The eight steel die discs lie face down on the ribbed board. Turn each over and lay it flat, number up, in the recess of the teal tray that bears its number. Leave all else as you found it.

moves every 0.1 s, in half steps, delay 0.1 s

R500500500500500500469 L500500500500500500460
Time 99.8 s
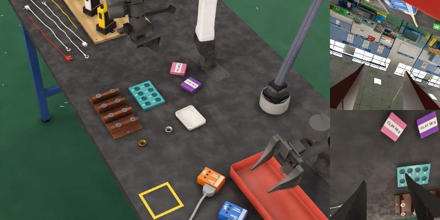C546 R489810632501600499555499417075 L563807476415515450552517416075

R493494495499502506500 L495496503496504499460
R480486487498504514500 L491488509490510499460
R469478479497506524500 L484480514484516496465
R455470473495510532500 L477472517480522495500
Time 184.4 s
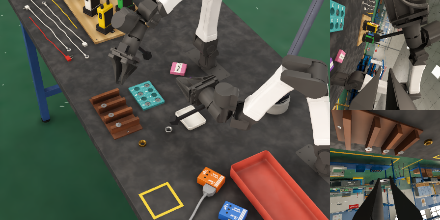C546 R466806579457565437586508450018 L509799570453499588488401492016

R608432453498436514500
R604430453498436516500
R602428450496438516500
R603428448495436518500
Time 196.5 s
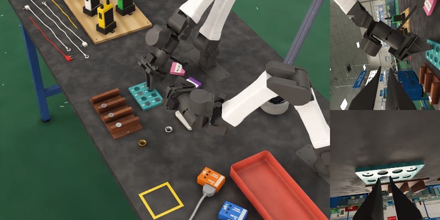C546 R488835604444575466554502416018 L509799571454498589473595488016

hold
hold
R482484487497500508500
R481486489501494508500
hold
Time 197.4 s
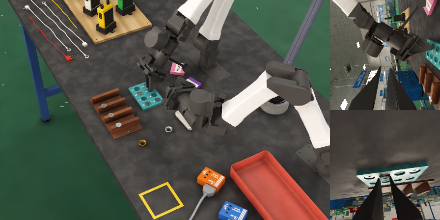C546 R487836604443575467552502414018 L509799571454498589473595488016

R485486490
R485486490499498506500
R487486490499498506500
R493480495502498502500 L494508497497500506500
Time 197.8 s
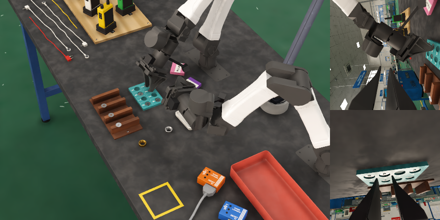C546 R487835604443575467552502415026 L509799571454498589473595488016

R504464503502500498500 L498516500492498515500
R500442498503500496500 L500522502476496539500
R484418488 L500522502458496577500
R456408467498498500518 L500518502439496610500
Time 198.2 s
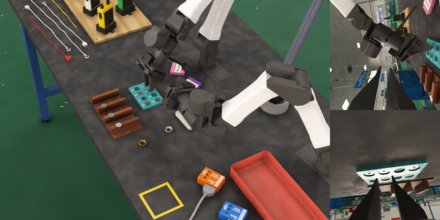C546 R487833603443576468552502415026 L509799571454498589469594486016

R425414447495498503500 L502510500428496635500
R403440433495498503500 L504494503419498652500
R392468426496498501500 L502484502416498662500
R386486425495498503500 L498486500415498665500
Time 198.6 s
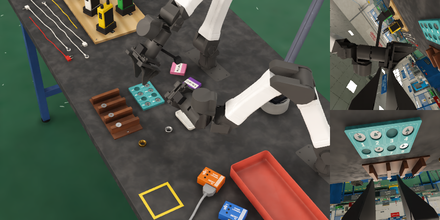C546 R478820597441573465552502414044 L510803571453500588432564464016

R376490421 L496494497413496665500
R373496417492500511500 L493500495413496665500
R373506417 L491496495413494667500
R391532430 L489484494412496671500
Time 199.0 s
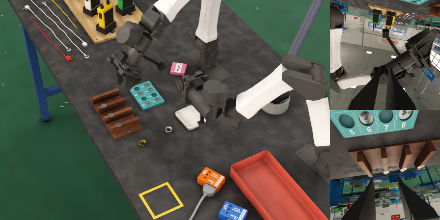C546 R463820587442574466552501414044 L511803571454500589411492454016

R424562453495500505500 L489472494414496675500
R457576476498500500500 L489462494419498668500
R481572493500500498500 L491458495429498653500
R492554501500500498500 L492460497444498623500
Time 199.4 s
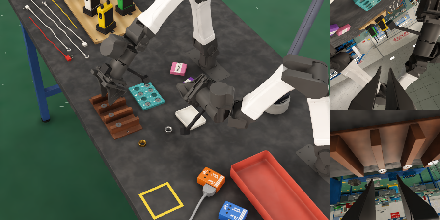C546 R452827578441572465552501414044 L510806571454503589439426471016

R497540504 L496470497461498587500
L498484500
hold
L502506502491498517500
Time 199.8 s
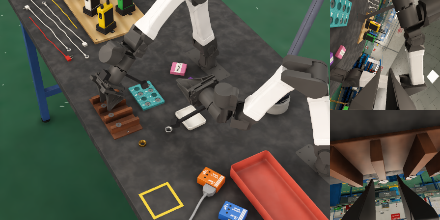C546 R451831578441573465552501414044 L509801571453500588481402490016

hold
hold
R495518507504502501500
R491516507506504503500
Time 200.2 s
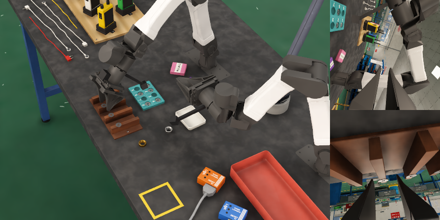C546 R450831577440572465552501414044 L509800570453499588487401492016

hold
R491516507506504503500
hold
R495516505
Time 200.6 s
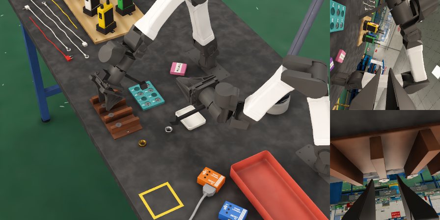C546 R450831578439571466551502414044 L509799570453499588488401493016

hold
hold
R497516504504500501472
hold
hold
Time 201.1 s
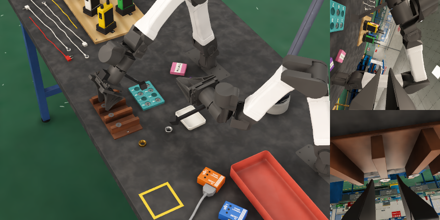C546 R449831578438571466550502414044 L509799570453499588488401493016

hold
R501510506504496501500
R505498507504488501500
R511484506502478500497
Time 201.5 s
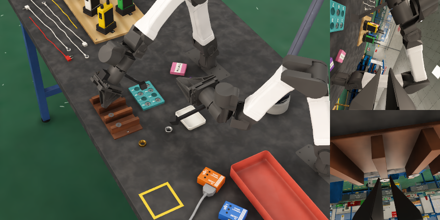C546 R449831578438571466550503414018 L509800570453499588488401493016

R518470505502470502500
R528452502500462502500
R542428500499452506500
R559414495499444508500
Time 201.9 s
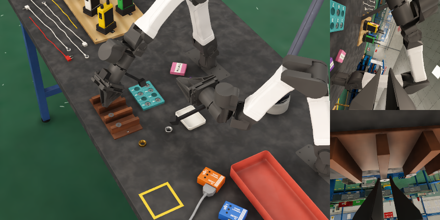C546 R450828578442571460559504419018 L509800570453499588488401493016

R581412486501438510500
R598420480501434510500
R613432476503432508500
R621440471505430509500
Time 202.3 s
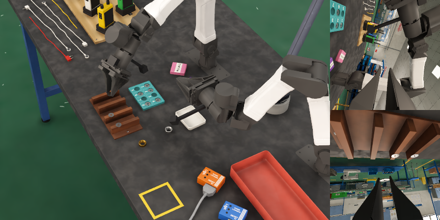C546 R457814576447565446576507435018 L509800570453499588488401493016

R624440468503430508500
R620436465502432512500
R618430467500432514500
R616432468500434514500
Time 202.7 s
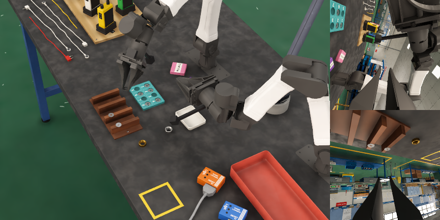C546 R472804570461562432591513460018 L509800570453499588488401493016

R616434468500434514500
R614434468500434514500
R612430468500434516500
R610428466497434518500
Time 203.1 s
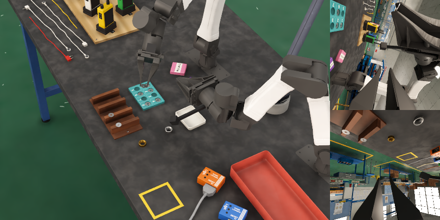C546 R486797566478561424597518486018 L509800570453499588488401493016

R610428464497434518500
R607438459498434516500
R602452452500434512500
R586466452503440510500
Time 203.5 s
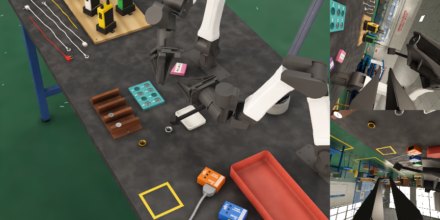C546 R500788560496559419596525514018 L509800570453499588488401493016

R563478453503448508500
R540494461503460507500
R524502477
hold
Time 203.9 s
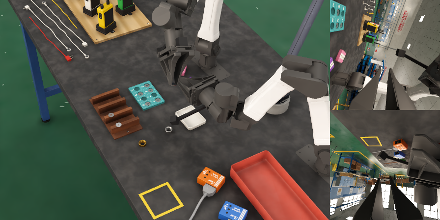C546 R509785553511559420589530534018 L509800570453499588488401493016

hold
R511492494500490500500
hold
hold
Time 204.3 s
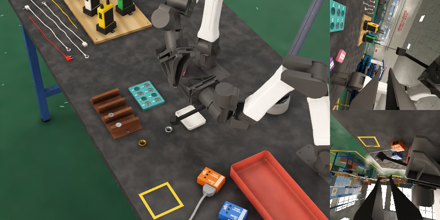C546 R509785553513559421588530537018 L509800570453499588488401493016

R506500503504486501500 L502514502495498507500
R502504514510480503500 L502512502492498515500
R499506524513474506500 L503512505489498521500
R495508534517468509500 L503512505486500526500
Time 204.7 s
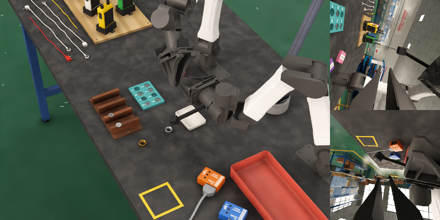C546 R509785553515561422586531541018 L509799570453499588490401494016

R484512552521462511500 L503514505481500534500
R478518570524454516500 L505514505478500541500
R478524584526450518500 L509514507475502547500
R486532595527448520500 L515514510475506549500
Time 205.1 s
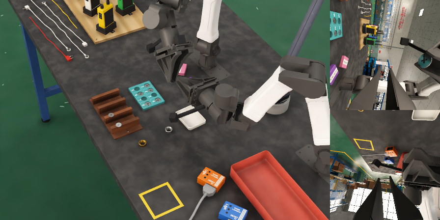C546 R506785558520567428579532552018 L509799571453499588501400499016

R506542598531446521500 L514516512476506543500
R525552593534448519500 L514518512481506536500
R539558566534452517500 L513516510486506526500
R544562543534460515500
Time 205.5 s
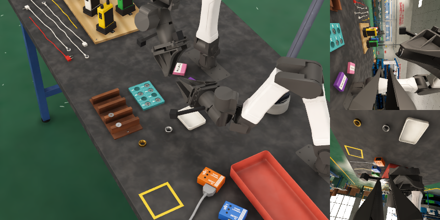C546 R505790570527578443562531572018 L509800571453499588521403510016

R544546519524474514500
R538520500510484512500
R521504495
hold
